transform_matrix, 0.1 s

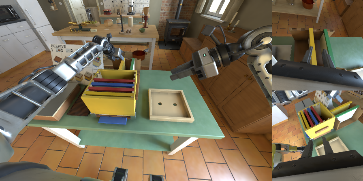R 435 -90 300, 13 75 -64, 98 -17 0, 32. L 718 225 204, 68 -19 -71, -21 -98 7, 33. Base. Head 9 46. Camera 120 12 513, 69 11 -72, 15 -99 0
right matrix: 0.113 0.985 0.130 0.435 0.634 -0.173 0.754 -0.090 0.765 -0.003 -0.644 0.300; gripper: 0.032
left matrix: 0.702 -0.205 0.682 0.718 -0.099 -0.976 -0.191 0.225 0.706 0.067 -0.706 0.204; gripper: 0.033
base: 0.000 0.000 0.000
head: 0.156 0.802

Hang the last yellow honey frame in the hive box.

left matrix: 0.689 -0.060 0.723 0.735 -0.018 -0.998 -0.065 0.228 0.725 0.032 -0.688 0.191
head: 0.153 0.802
